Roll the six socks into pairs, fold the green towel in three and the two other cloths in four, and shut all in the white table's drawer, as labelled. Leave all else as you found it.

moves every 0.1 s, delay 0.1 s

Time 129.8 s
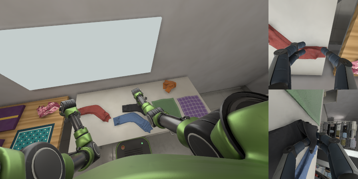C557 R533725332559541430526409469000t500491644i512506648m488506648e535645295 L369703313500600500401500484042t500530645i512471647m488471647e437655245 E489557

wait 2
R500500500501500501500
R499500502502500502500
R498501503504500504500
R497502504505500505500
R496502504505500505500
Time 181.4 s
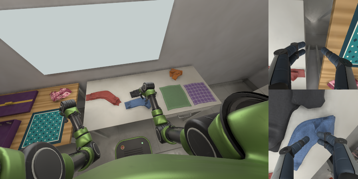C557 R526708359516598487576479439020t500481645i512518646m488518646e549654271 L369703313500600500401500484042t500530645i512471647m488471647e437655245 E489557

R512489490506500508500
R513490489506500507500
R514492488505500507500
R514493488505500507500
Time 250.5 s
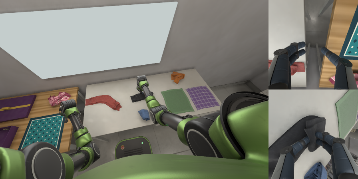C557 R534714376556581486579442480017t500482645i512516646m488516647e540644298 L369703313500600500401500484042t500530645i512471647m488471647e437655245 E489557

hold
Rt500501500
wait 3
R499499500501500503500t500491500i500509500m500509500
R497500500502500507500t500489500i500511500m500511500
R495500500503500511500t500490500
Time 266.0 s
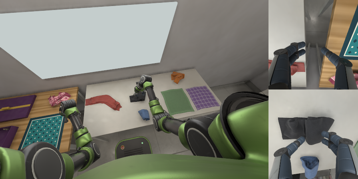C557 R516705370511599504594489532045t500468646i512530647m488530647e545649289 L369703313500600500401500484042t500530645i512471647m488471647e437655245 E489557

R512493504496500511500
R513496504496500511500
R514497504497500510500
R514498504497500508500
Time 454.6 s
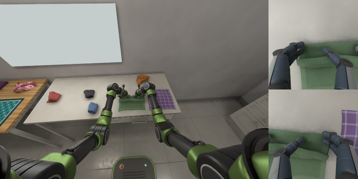C549 R512691398498592539597493521048t500467645i512532647m488532647e546644294 L473691396498592539599507487048t500533646i512468647m488468647e449643290 E497549

hold
hold
hold
R500500497 L500500497
R501499494 L500500494m500501500
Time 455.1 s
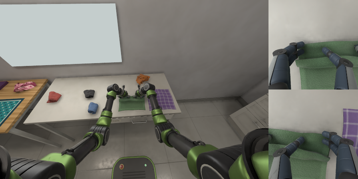C549 R512692397498592539597493521048t500467645i512532647m488532647e546644294 L473692396498592539599507487048t500533646i512468647m488468647e449644290 E497549

R501499491 L500500491
R501499489 L501499489
R500499488 L501499488
R500500488 L501499488t500499499m500500499
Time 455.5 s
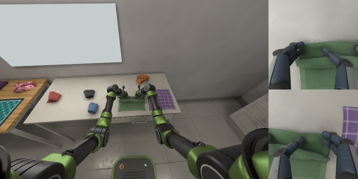C549 R513692395498592539597493521048t500467645i512532647m488532647e546645292 L473692393498592539599507487048t500533646i512468647m488468647e449645288 E497549

R500500488t500500501 L500500488
R501500488 L500500488
R501499488 L500499488
R501500488 L501499488t500501501
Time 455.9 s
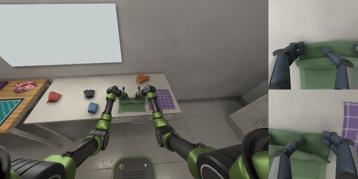C549 R513692391498592539597493521048t500467646i512532647m488532647e547648288 L474692389498592539599507487047t500532645i512468647m488468646e448647284 E497549

R500499490 L501500489
R500500492 L501499492m500500501
Rt500500499
Rm500501499
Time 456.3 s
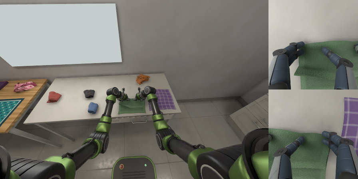C549 R513692388498592539597493521048t500467646i512532647m488532647e547649285 L474692387498592539599507487048t500533646i512468647m488468646e448649281 E497549

hold
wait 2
R500499502 L499500502
R500499505m500500501 L499500505t500500499
R500499510 L499499510
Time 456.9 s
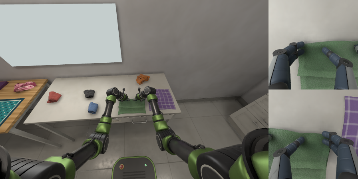C549 R513692388498592539597493521048t500467645i512532647m488532646e547649286 L474692386498592539599507487048t500533646i512468647m488468647e448648281 E497549

R500499513 L499499513
R500499515 L500499515
R499499515 L500499515m500500499
R499500514 L500499515
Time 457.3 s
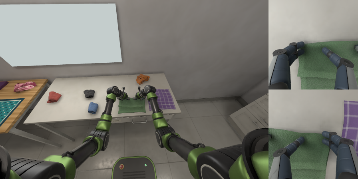C549 R513692392498592539597493521048t500467645i512532647m488532647e546647289 L474692390498592539599507487048t500533645i512468647m488468647e449647285 E497549

R499499514t500500501 L499499514t500500501
R500499512 L499500512m500499500
R500499509 L499499509
hold
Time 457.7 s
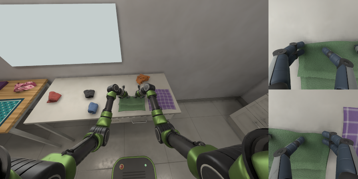C549 R513692397498592539597493521048t500467646i512532647m488532647e546644294 L473692395498592539599507487048t500533646i512468647m488469646e449644290 E497549

Lm500500501
hold
hold
R499494500500502500500t500500499 L500494499500498500500
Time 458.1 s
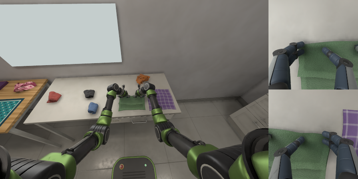C549 R513692398498592539597493521048t500467646i512532647m488532647e546644295 L473692397498592539599507487048t500533646i512468647m488468647e449643291 E497549

R499488500500505500500 L501488499500496500500
R499482500500509500500t500499499 L501482499500491500500
R500480499500512500500 L501480499500488500500
R500485498500510500500 L501485499500490500500
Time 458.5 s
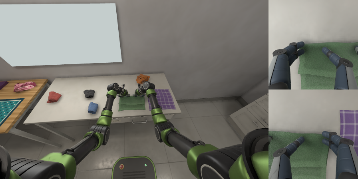C549 R512688398501592539599493515048t500467645i512532647m488532647e545644294 L473688396496592538599507493048t500533646i512468647m488468647e449643290 E497549

Rt500500501
R500497499 L500497499
hold
Rt500501500
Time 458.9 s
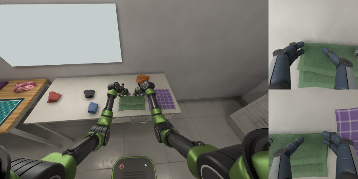C549 R512685398503592539599493508048t500466646i512532647m488532647e545644294 L473686397493592538600507500048t500533646i512468647m488468647e450644290 E497549

hold
R500498499500504500500t500509500i500491500m500491500 L500498499500496500500t500491500i500509500m500509500
R500497499499511500500t500503499i500497499m500498499 L500497499500489500500t500497499i500503499m500503499
R500496499498517500500t500511497i500491498m500492498 L500496500498482500500t500488497i500509498m500509498
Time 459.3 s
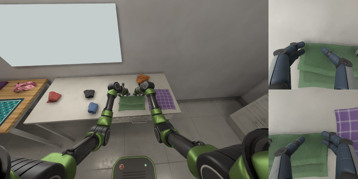C549 R513685398504592538600493506041t500471646i512529647m488529647e545644294 L473685397492592538600507502041t500529646i512471647m488472647e450644290 E497549

R500495499497521500500t500506500i500494500m500495500 L500496500497478500500t500494500i500505500m500505500
R500496500496522500500t500504501i500496501m500496501 L500496500496477499500t500496501
R501496501495523500500t500502501i500497501m500497501 L499496500495477499500t500498501i500503501m500503501
R501497501494523501500t500502500i500497500m500496500 L498496500495478499500t500497499i500503499m500503499
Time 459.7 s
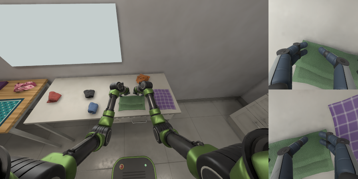C549 R513684398512594533598493483029t500477645i512523647m488524647e543644294 L473684397484594532596507526029t500523645i512477647m488477647e451644290 E497549

R501496501494523501500t500509497i500492498m500493498 L498496500494478499500t500487495i500510497m500510497
R502497501494522501500t500501500i500498500m500497500 L498497500494478498500t500497499i500503499m500503499
R502497500493522502500t500505499i500495499m500496499 L498497500493478497500t500492498i500506499m500506499
R502498500493522503500t500497502i500502501m500501501 L497498501493478496500t500506503i500497502m500497502
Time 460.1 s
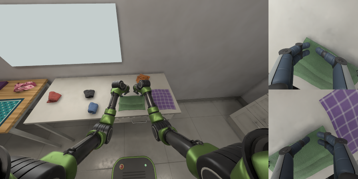C549 R514684399519596520590491456020t500481645i512518646m488519646e541642297 L472684397479596518585509551015t500515643i512483645m488483645e454641293 E497549

R502497501493522503500 L497498501493478496500
R503499501493522504500t500497501 L496498501493478496500
R503498501493522504500 L496498501493478495500
R503498500493522505500 L496498500493478494500m500499500
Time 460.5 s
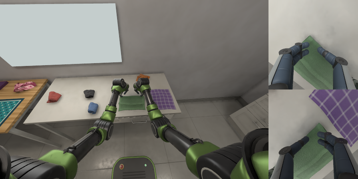C549 R514683399518598508578491438022t500480646i512519647m488519646e540640300 L471683397481598507573510568022t500520645i512481647m488481647e454639296 E497549

R503498500493522505500 L496499500494478494500
R504498501493522506500 L496499500494478494500
R504499501493522507500 L496499500494478493500
R504499501494519506500 L497498500495481493500
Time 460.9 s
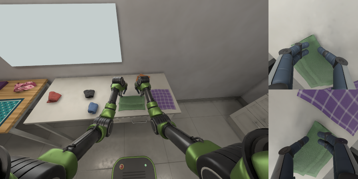C549 R515683399513599496561489421023t500479646i512520647m488519646e540637303 L470683397488599495554511584023t500521646i512480647m488481647e454636300 E497549

R503499500496515505500 L497499500496485495500
R502499499498510503500 L498499499498490497500
hold
hold
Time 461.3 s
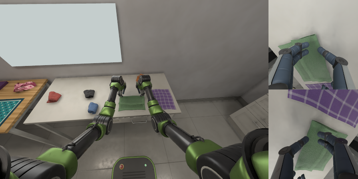C549 R516683399506599490547488413023t500479646i512520647m488519646e540635305 L469683397495599489539512591023t500521646i512480647m488480647e453635302 E497549

L500499499
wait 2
R500502500t500497500i500503500m500503500 L500502500t500503500i500497500m500497500
R500505501 L500505501
R500509502 L501509501
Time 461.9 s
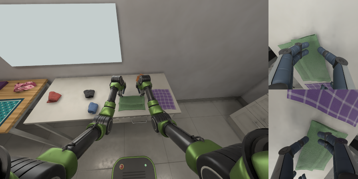C549 R516683399506599490546488412025t500478646i512521647m488521647e540635305 L469684397495599489539512591025t500522646i512479647m488479647e453635302 E497549

R501512502 L501512502
R501514502 L501514501
R501515501 L501515500
R500515500 L501515499
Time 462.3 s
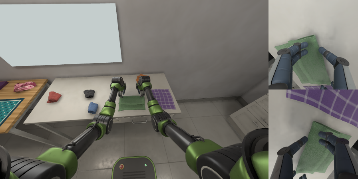C549 R516687400506599490546488412029t500476646i512522647m488522647e540635306 L470687398495599489539512591029t500523646i512478647m488478647e453634302 E497549

R500514498 L500514498
R500512498 L500512497
R500508497 L500508497
R500505498
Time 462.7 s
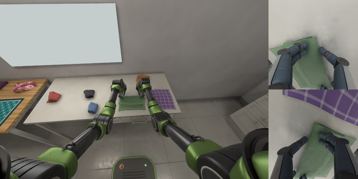C549 R516692400506599490546488412029t500476646i512522647m488522647e541635306 L470693398495599489539512591029t500523646i512478647m488478647e453634302 E497549

hold
hold
L500500499
hold
Ri500501500 Li500499500
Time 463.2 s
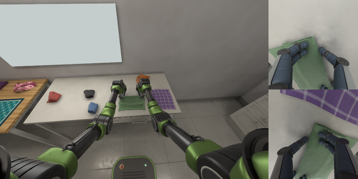C549 R516693400506599490546488412028t500476646i512522647m488522646e541635306 L470693398495599489539512591028t500523646i512478647m488478647e453634302 E497549

Rt500505500i500495500m500496500 L500500499t500495500i500505500m500505500
hold
Rt500505500m500496500 Lt500495500m500505500
Rt500505500i500495500m500495500 Lt500495500i500505500m500505500
Rt500505500i500495500 Lt500495500i500505500m500505500
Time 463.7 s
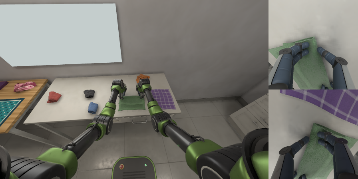C549 R516693400506599490546488412021t500481646i512519647m488519646e540635306 L470693398495599489539512591021t500519646i512481647m488481647e453634302 E497549

Rt500505500i500494500m500495500 Lt500495500i500505500m500506500
Rt500506500i500494500m500495500 Lt500494500i500505500m500506500
Rt500506500i500494500m500495500 Lt500494500i500505500m500506500
Rt500506500i500494500m500494500 Lt500494499i500506499m500507499
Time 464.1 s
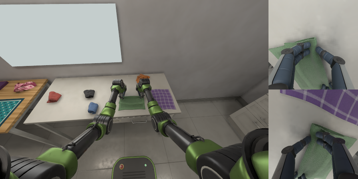C549 R516693400506599490546488412012t500486646i512514647m488516647e540635306 L470693398495599489539512591012t500515646i512486647m488485647e453634302 E497549

Rt500506500i500494500m500494500 Lt500493499i500506500m500508499
Rt500506499i500493499m500494499 Lt500493499i500506500m500508499
Rt500507499i500493499m500493499 Lt500498499m500505499
Rt500507499i500492499m500493499 Li500507499m500503498
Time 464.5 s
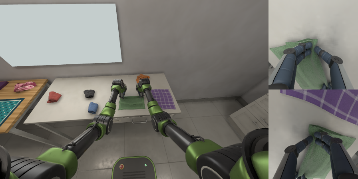C548 R516693401506599490546488412002t500492646i512510648m488511647e540635306 L470693398495599489539512591005t500511647i512489648m488488648e453634303 E497549

Rt500502499i500498499 Lt500492497i500505498m500507497
Rt500505498i500495498m500496499 Lt500487495i500507496m500510496
Rt500510496i500491497m500493497 Lt500484493i500509495m500513495
Rt500514494i500488496m500490496
Rt500515493i500488495m500489495 Lt500486494
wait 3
R500498499501500501500 L499498499501500499500
R501495499502500501500 L499495499502500499500
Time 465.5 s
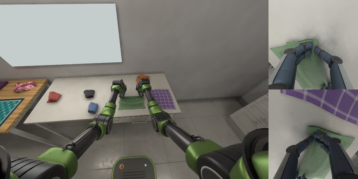C549 R516693401505599490546488412000t500494646i512507647m488509647e540635306 L470693398495599489539512591003t500510646i512491647m488489647e453634302 E497549

R501491498503500502500 L499491498504500498500
R501488497505500503500 L499488497505500498500
R501486496506500503500 L499486496507500497500
R501485495507500504500 L500485495507500497500
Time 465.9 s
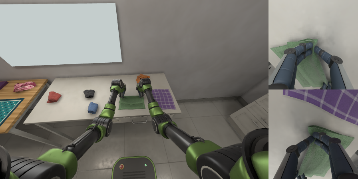C549 R516690400503600494547494412000t500494646i512507647m488509647e542638302 L470690397497600494539506592003t500510646i512491647m488490647e452637298 E497549

R501485494508500504500 L500485494508500497500
R501485494508500504500 L500485493508500496500
R501487493509500504500 L500486492509500496500
R501487492509500505500 L500487492509500496500
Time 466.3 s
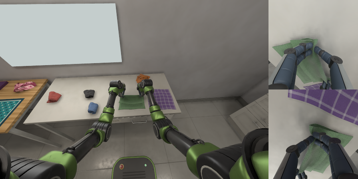C549 R516685398498600504547504412000t500494646i512507647m488509647e543642297 L470685396502600504539496592003t500510646i512491646m488490647e451642292 E497549

R501490492508500504500 L500490492508500497500
R501492493506500503500 L500492494506500497500
R500495496 L500495496504500498500
R500497498
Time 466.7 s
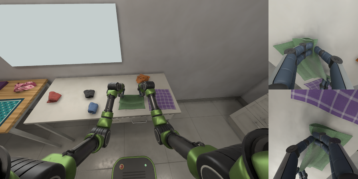C549 R516682397494599511546513412000t500494646i512507647m488509647e545646292 L470682394505599511539488591003t500511646i512491646m488490647e450645288 E497549

hold
hold
hold
R501497496503500502500 L500496496503500499500
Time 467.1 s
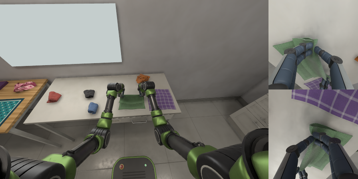C549 R516682397494599512546513412000t500494646i512507647m488509647e545646291 L470682394505599512539487591003t500511646i512491646m488490647e450645287 E497549

R501494493506499503500 L499493493506501498500
R502490489509499505500 L499490488510501496500
R502488486511498506500 L499488485512502495500
R502489483512499507500 L499489482513501494500
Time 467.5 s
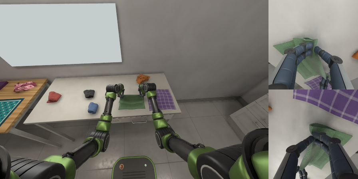C549 R517680394489597520547522414000t500494646i512507647m488509647e547649285 L470680392509597521539477589003t500511647i512491646m488490647e449649280 E497549

R502491481513499508500 L499491481514501494500
R502493480513500507500 L500493480513500494500
R502494479512500507500 L500495479512500494500
R501495479512500506500 L500496479512500495500
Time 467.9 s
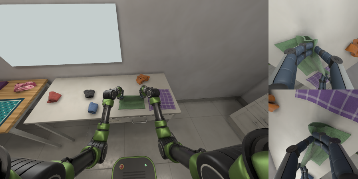C549 R517677389482593532545537418000t500494646i512506647m488509647e549653276 L470677387515593533538463585003t500511647i512492646m488491647e447653271 E497549

R501497479511500506500 L500498479512500495500
R502500479511500506500 L501500479511500495500
R502503479510500506500 L500502479511500495500
R502505479510500506500 L500505479510500495500
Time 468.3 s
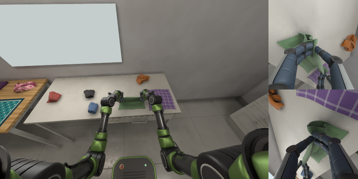C549 R517676383476587543542550424000t500494646i512506647m488508647e551656264 L470677381520587545535451580003t500511647i512492646m488491647e446656259 E497549

R501507480509500505500 L500507480510500496500
R501509481509500505500 L500509481509500496500
R501510482508500505500 L500510481509500496500
R501511482508500505500 L500511482508500496500
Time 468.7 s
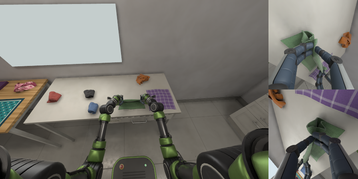C548 R518679377471580552539560430000t500494646i512506647m488508647e553658253 L470679375524580554533441574002t500511647i512492646m488491647e444658248 E497549

R501512483508500504500 L501512483508500497500
R501514484507500503500 L501513485507500497500
R501515486506500503500 L501515486507500497500
R501516487505500503500 L500516487506500497500
